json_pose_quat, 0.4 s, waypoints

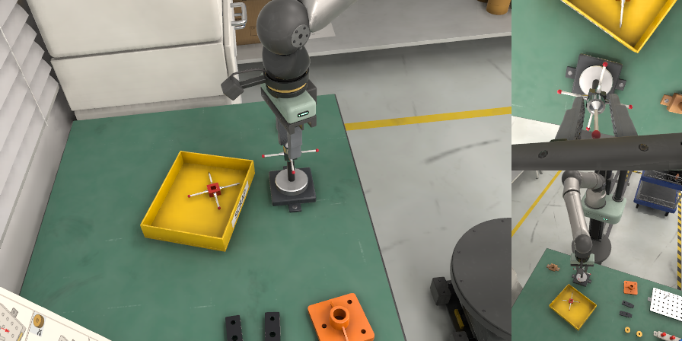R 668 120 111, 0 0 -100, 33 -94 0, 30. Camera 715 765 696, 2 -71 -70, -99 6 -8
{"arm": {"position": [0.668, 0.120, 0.111], "rotation": [0.002, 0.986, 0.166, 0.001], "gripper": 0.030}}

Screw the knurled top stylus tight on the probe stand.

{"arm": {"position": [0.667, 0.121, 0.112], "rotation": [-0.002, 0.983, 0.184, 0.001], "gripper": 0.000}}
